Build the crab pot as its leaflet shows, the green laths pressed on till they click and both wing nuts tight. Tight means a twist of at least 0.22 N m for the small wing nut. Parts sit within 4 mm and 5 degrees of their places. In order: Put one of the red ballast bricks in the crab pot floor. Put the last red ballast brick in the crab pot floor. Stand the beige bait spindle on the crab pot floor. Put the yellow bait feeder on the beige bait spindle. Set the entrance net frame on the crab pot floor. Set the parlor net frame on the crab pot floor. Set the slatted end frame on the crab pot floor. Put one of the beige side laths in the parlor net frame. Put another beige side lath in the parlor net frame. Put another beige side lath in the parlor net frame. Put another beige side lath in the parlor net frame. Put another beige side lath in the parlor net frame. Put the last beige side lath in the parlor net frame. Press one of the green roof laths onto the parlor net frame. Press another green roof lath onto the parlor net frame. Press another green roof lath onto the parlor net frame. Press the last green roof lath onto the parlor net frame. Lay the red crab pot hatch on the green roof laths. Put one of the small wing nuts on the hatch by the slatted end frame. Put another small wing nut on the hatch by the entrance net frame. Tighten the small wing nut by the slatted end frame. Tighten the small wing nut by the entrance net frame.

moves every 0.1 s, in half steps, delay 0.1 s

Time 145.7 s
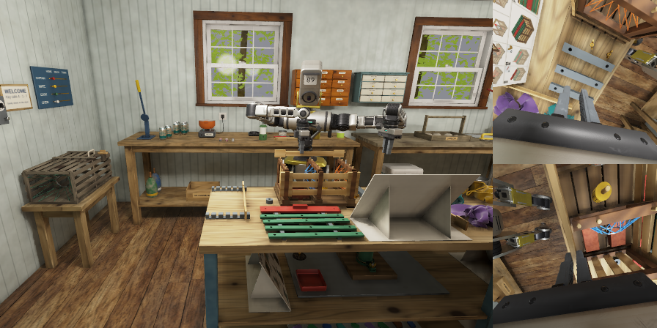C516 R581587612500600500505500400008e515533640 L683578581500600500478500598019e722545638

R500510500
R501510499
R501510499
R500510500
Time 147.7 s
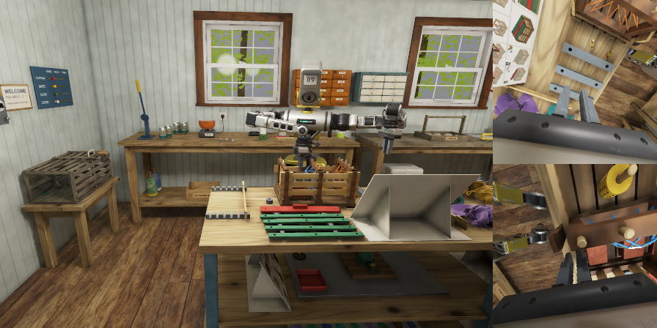C516 R581612611500600500505500400008e515545638 L683578581500600500478500598019e722545638

R500554500
R500536500
R500522500500500500511
hold
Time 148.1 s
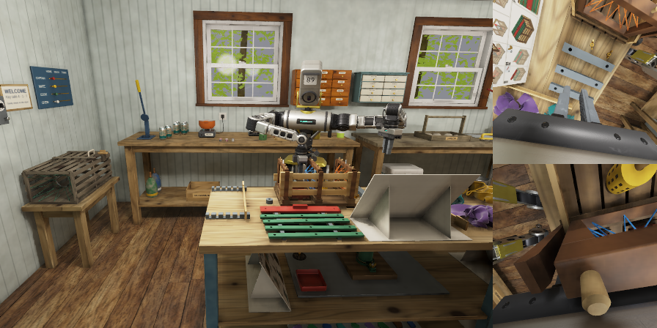C516 R581622611500600500505500400008e515551637 L683578581500600500478500598019e722545638

R500502500
hold
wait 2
R500480500
R500456500
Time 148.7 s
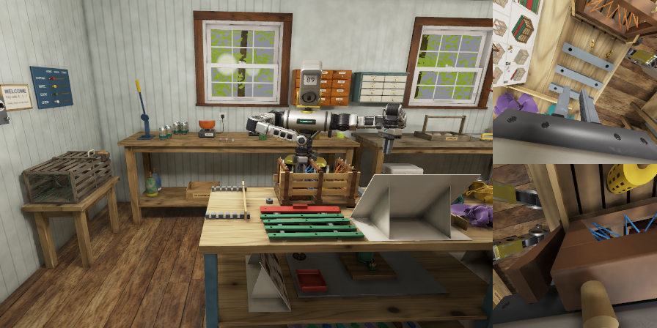C516 R581622611500600500505500400019e516552637 L683578581500600500478500598019e722545638

R500426500e496454504
R500404500
R499396499500502500500
R490402496501506499500
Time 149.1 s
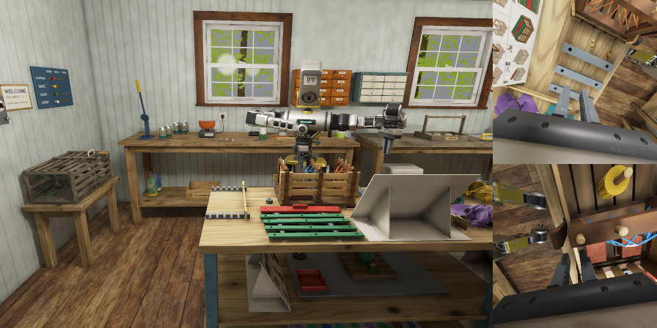C516 R581605611500600499504499400019e515543638 L683578581500600500478500598019e722545638

R465422485501520499500
R439444475501534501500
R423464468501544501500
R418480466500548500527
